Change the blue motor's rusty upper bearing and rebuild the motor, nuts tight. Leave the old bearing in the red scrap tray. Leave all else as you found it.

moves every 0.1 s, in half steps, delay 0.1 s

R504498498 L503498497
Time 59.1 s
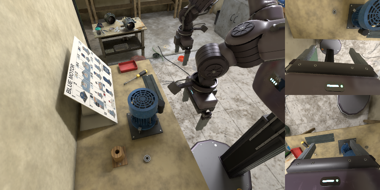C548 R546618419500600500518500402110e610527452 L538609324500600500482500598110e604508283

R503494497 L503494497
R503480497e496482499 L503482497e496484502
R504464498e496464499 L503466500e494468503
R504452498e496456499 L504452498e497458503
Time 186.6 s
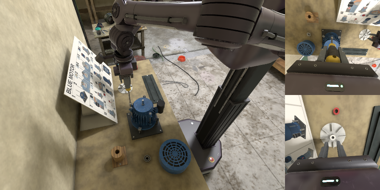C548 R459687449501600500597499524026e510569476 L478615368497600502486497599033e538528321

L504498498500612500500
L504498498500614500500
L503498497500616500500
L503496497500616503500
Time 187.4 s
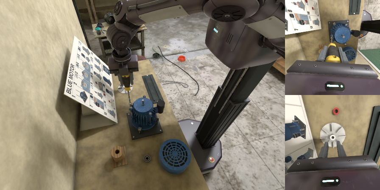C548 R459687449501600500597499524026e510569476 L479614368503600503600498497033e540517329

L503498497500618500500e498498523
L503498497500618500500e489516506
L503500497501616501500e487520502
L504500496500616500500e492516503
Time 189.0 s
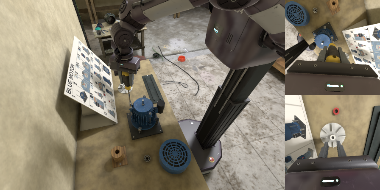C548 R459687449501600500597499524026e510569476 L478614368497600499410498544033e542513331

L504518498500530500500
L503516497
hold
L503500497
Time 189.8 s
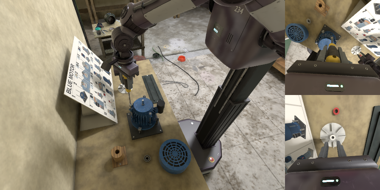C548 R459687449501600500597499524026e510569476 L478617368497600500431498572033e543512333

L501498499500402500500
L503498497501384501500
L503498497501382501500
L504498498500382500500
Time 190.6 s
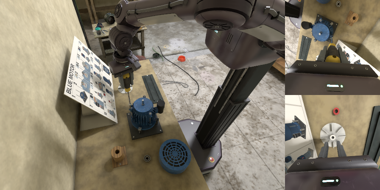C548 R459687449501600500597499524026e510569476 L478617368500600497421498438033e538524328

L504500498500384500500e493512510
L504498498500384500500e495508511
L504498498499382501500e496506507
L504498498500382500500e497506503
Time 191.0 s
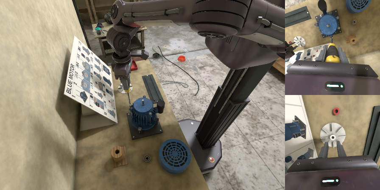C548 R459687449501600500597499524026e510569476 L478617368503600498488498401033e536527327

L504498498500382500500e497508500
L504498498500382500500e499508499
L504498498500382500500
L504498498500384500500e498510493
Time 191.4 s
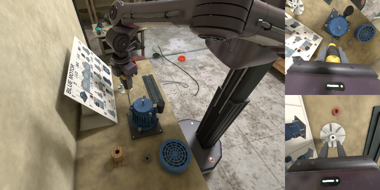C548 R459687449501600500597499524026e510569476 L478617368504600501578498437033e537527326

L506498497500384500500e498506493
L504496498500382500500e498508493
L506498500500382500500e497512494
L504498498500384500500e498510496
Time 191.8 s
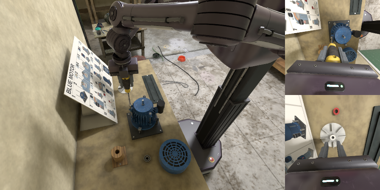C548 R459687449501600500597499524026e510569476 L478617368502600503600498509033e537529323

L503498497500386500500e500502500
L504498498500386500500e499504501
L504498498500384500500e499504501
L504498498500382500500e497508503
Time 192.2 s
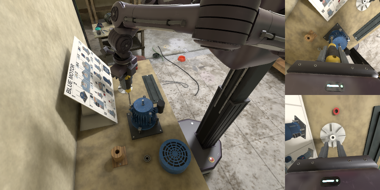C548 R459687449501600500597499524026e510569476 L478617368499600503547498588033e537530321

L504496498500388500500
L504490498500428500500
L503482497501478501500
L503480497501540501500
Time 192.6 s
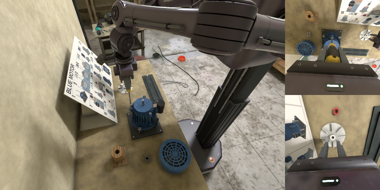C548 R459687449501600500597499524026e510569476 L479617368497600501477498597033e537532320

L504486498500590500500
L504494498500612500500
L504498498500616500500
L504498498500618500500
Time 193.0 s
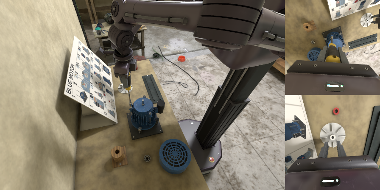C548 R459687449501600500597499524026e510569476 L478614368498600503528497596033e538528320

L504498498500618500500e502476527
L504498498500618500500
L504496498500616503500e505470532
L504496498500616503500
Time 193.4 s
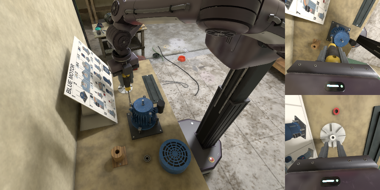C548 R459687449501600500597499524026e510569476 L478614368502600503592497538033e539523324

L504498496500618500500
L506498497500618500500
L503498497500616500500
L503498497500616500500e499496524
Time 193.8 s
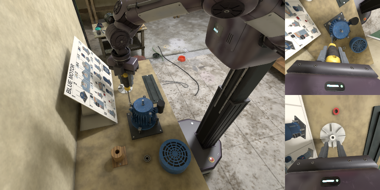C548 R459687449501600500597499524026e510569476 L479614368503600502593497462033e541517330

L504498498500618500500e492514509
L504498498500618500500e492514506
L503500497501612501500e495506509
L504510498501572501500
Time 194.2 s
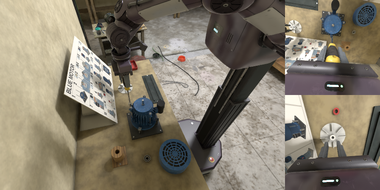C548 R459687449501600500597499524026e510569476 L479614368504600498529497404033e540516333

L504520498500526500500
L504516498e487522505
L503504500500502500500
L503498497
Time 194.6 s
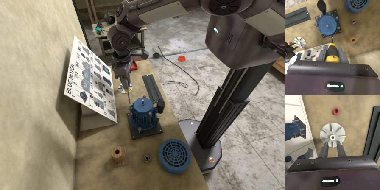C548 R459687449501600500597499524026e510569476 L478617368502600497486498401033e540518333

hold
hold
hold
L504498498500450500500
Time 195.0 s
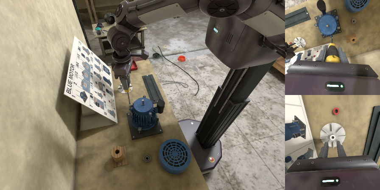C548 R459687449501600500597499524026e510569476 L478617368503600497485498401033e539518333

L504498498500400500500
L504500496500384500500
L506500497500384500500
L504498498500382500500
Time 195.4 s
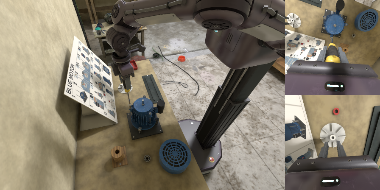C548 R459687449501600500597499524026e510569476 L478617368504600499552498415033e538523329

L506498500500382500500e493528487
L504498498500382500500e497514492
L504498498500384500500
L504498498500386500500e498510493
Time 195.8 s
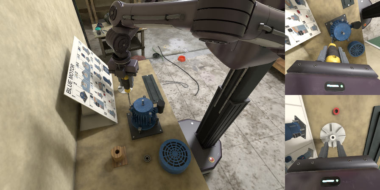C548 R459687449501600500597499524026e510569476 L478617368503600502599498488033e537528324

L504500498500388500500e500504497
L504498498500388500500e500504497
L504498498500386500500e499506499
L504498498500386500500e497508500
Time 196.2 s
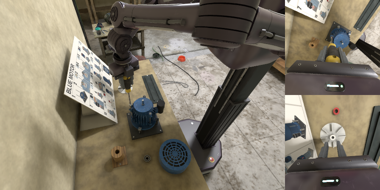C548 R459687449501600500597499524026e510569476 L478617368500600503574498567033e537529321

L504498498500384500500e499502504
L504498498500382500500
L504496498500386500500e493520502
L503498497500422500500
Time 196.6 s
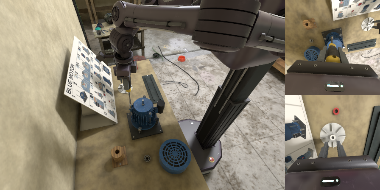C548 R459687449501600500597499524026e510569476 L478617368497600502496498600033e537530320

L503498497501470501500
hold
L504498498500500500500
hold
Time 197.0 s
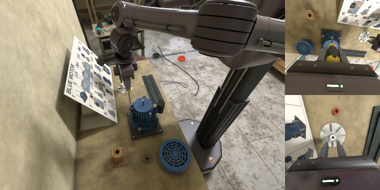C548 R459687449501600500597499524026e510569476 L478617368497600502472497596033e537532319

hold
L504490498e500490508
L504482498500508500500e505476513
L506482497500546500500e508466515
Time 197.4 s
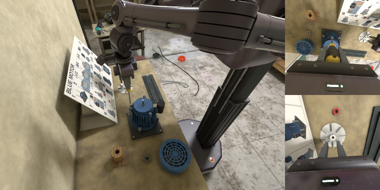C548 R459687449501600500597499524026e510569476 L478616368497600501473498596033e537531320

L508488497500590500500
L513492495500610500500
L517498494500612500500
L518498492500612500500
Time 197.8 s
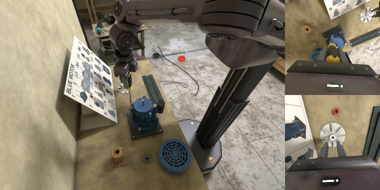C548 R459687449501600500597499524026e510569476 L480614367499600503538498592033e539524321

L522498491500612500500
L525498491500612500500
L527498489500612500500e513468512
L529498489500612500500e516464515
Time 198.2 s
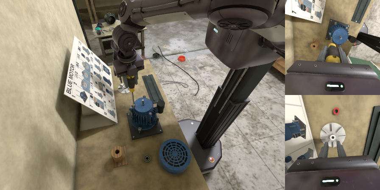C548 R459687449501600500597499524026e510569476 L483614366501600503591498542033e541519321

L531496488500612500500
L532498486500612500500
L532498486500612500500e508488497
L532498486500612500500e505498489
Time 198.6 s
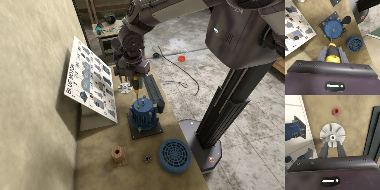C548 R459687449501600500597499524026e510569476 L489614364503600501591498459033e546511323

L531498488501614499500e505496491
L529498486501612499500e508492494
L529498486500612500500e508492491
L529498489500612500500e508492491
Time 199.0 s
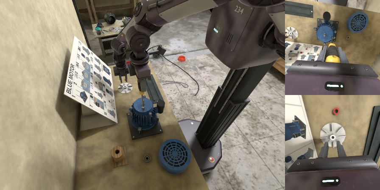C548 R459687449501600500597499524026e510569476 L496614361503600498519498402033e548509320

L528498491500612500500e508496488
L524498489500612500500e508496488
L522498491501614499500e508494491
L518498492501614499500e507498490
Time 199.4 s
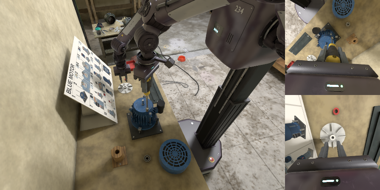C548 R459687449501600500597499524026e510569476 L501614359501600496438498422033e551507317

L517498494500612500500e507496493
L513498495500612500500e504500490
L508498497500614500500e503502491
L506500497501612499500e501504493
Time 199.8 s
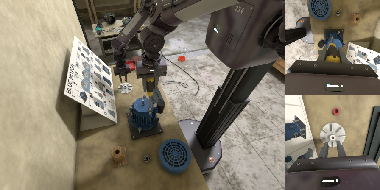C548 R459687449501600500597499524026e510569476 L504614358498600497400498496033e553506314

L504498498500612500500
L503500500500614500500
L503504500500606500500
L504514498500564500500
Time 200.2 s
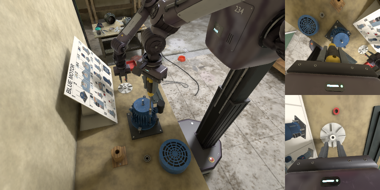C548 R459687449501600500597499524026e510569476 L504615358497600499431498573033e555504315

L504522498500522500500
L503516497
hold
hold
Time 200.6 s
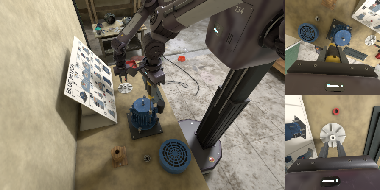C548 R459687449501600500597499524026e510569476 L504618358497600500446498584033e554504316

hold
hold
hold
L503498500501452501500
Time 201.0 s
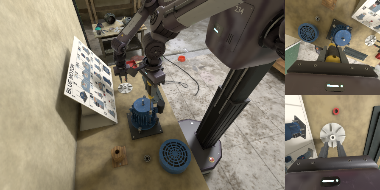C548 R459687449501600500597499524026e510569476 L504618358497600500446498584033e554504316

L501500499501402501500
L503500497500384500500
L504498498500382500500
L504498498500382500500
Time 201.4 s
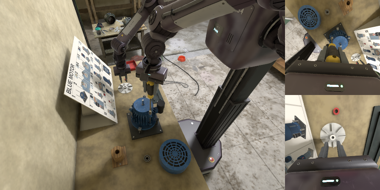C548 R459687449501600500597499524026e510569476 L504618358497600498405498530033e552508313

L504498498500384500500e486526492
L504498498500384500500
L503498497499382501500
L503500497499382501500
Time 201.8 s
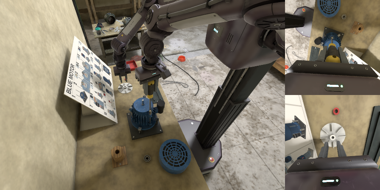C548 R459687449501600500597499524026e510569476 L504618358500600496417498445033e549514310

L501498499500382500500e487526493
L503498500500382500500
L504498501499384501500
L504500501499384501500
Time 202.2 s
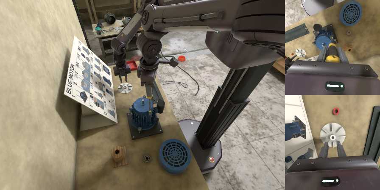C548 R459687449501600500597499524026e510569476 L504618358503600497480498402033e547520307

L506498500501382501500e498512493
L504498498501382501500e503504494
L504498498500382500500e501508493
L507500498500382500500e501506493
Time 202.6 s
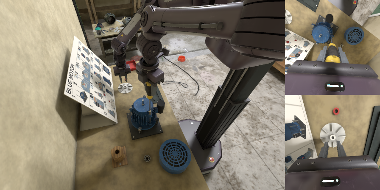C548 R459687449501600500597499524026e510569476 L504618358503600500572498431033e547524304

L506498497500382500500
L503498497500382500500e503506491
L503498497500384500500e503502494
L503496497500382500500
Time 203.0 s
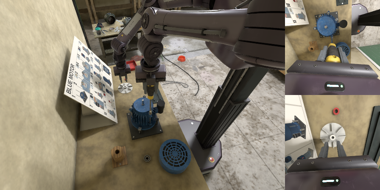C548 R459687449501600500597499524026e510569476 L504618358502600503599498513033e548525301

L503498497500382500500e501504496
L503500497500382500500e500500500
L503498497500382500500
L501500499500382500500e497502503
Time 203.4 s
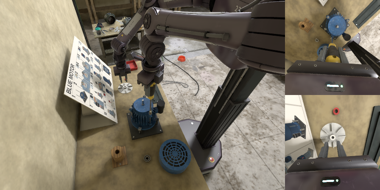C548 R459687449501600500597499524026e510569476 L504618358499600503561498579033e549526300

L500498497500390500500e497494509
L501498499500432500500
hold
hold
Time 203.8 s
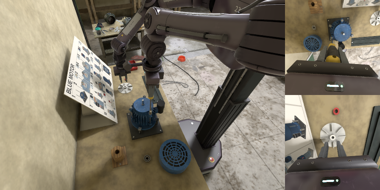C548 R459687449501600500597499524026e510569476 L504618358497600502492498600033e548527300

L503498497500500500500
L503496497
L504486498
L504478498499508501500
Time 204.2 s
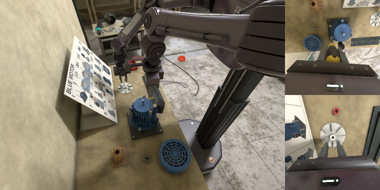C548 R459687449501600500597499524026e510569476 L504618358497600502491498600033e548527299

L504480498500550500500
L504488498500594500500e504478507
L504496498500612500500e503474511
L503498500500616500500
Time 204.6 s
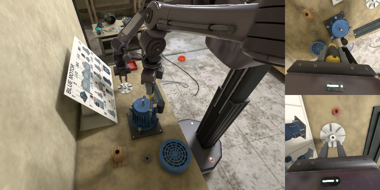C548 R459687449501600500597499524026e510569476 L504615358498600503538498593033e550524300

L503498500500618500500e500478517
L504498498500618500500
L504498498500616500500e501474523
L504498498500616500500
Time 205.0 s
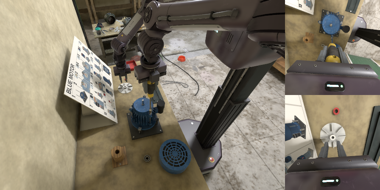C548 R459687449501600500597499524026e510569476 L504615358502600503596497529033e550518303

L503496497501618501500e501474528
L503498497501618501500
L504498498500618500500
L504498498500618500500e502470538
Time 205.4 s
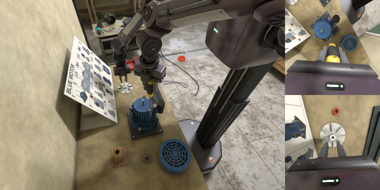C548 R459687449501600500597499524026e510569476 L504615358503600502588498453033e551512308

L504498498500618500500e502476532
L504498498500616500500e498490520
L503498497501616501500e496500510
L503498497501618501500e499496510
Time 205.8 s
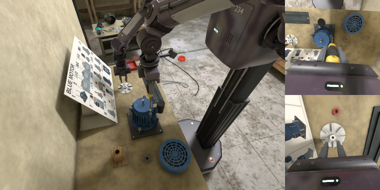C548 R459687449501600500597499524026e510569476 L504615358504600498519497402033e552507314

L503498497500618500500e497500506
L504498498500618500500e494504500
L503498500500618500500e499500501
L503498500500618500500e499502499
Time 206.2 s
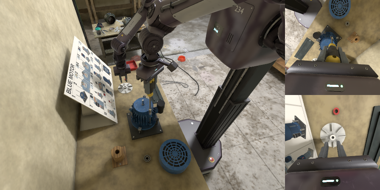C548 R459687449501600500597499524026e510569476 L504615358500600496427498431033e552507314

L504498498500618500500
L503498497500618500500e501502496
L503498497500618500500e498508490
L504500498501618499500e498506493
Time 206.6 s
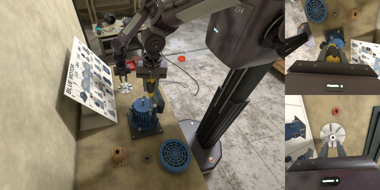C548 R459687449501600500597499524026e510569476 L504615358497600497400497503033e553506314

L501498499500616500500
L503500500500608500500
L504510501500568500500
L504520498500524500500
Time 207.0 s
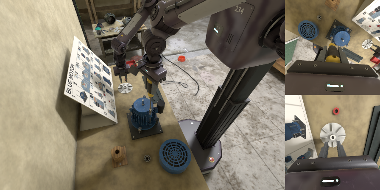C548 R459687449501600500597499524026e510569476 L504615358496600500442498582033e555504314

L504516498500504500500
L503504497
hold
hold
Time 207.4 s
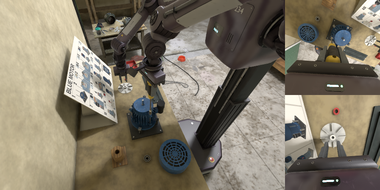C548 R459687449501600500597499524026e510569476 L504618358496600500446498584033e554505314

L504498498500452500500
L503498500500402500500
L501498499500384500500
L503498497500382500500
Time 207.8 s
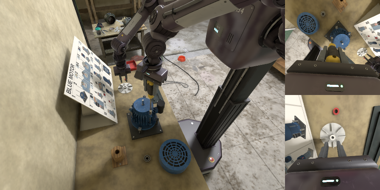C548 R459687449500600500597499524026e510569476 L504618358497600498414498550033e552508313

L503498497500382500500
L504498498500384500500e486526492
L504498498499384501500
L506498497499382501500
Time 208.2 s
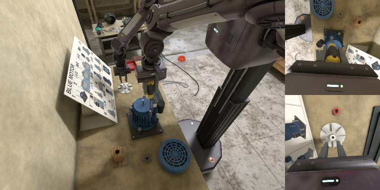C548 R459687449501600500597499524026e510569476 L504618358500600497407498464033e549513310

L504498498501382501500
L503500500501382501500e490528490
L504500498500384500500
L504498498500384500500
